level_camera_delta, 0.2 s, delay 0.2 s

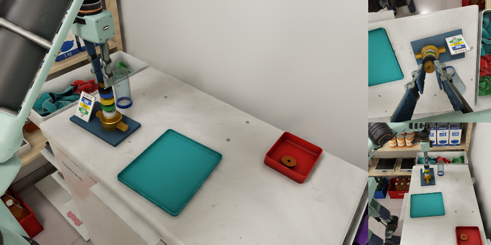R -215 412 654, 2 100 0, -83 2 55, 23. Base. Camera 605, 2 66 75, 100 -3 0

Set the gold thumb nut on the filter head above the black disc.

R500508500500500500490 B500500500
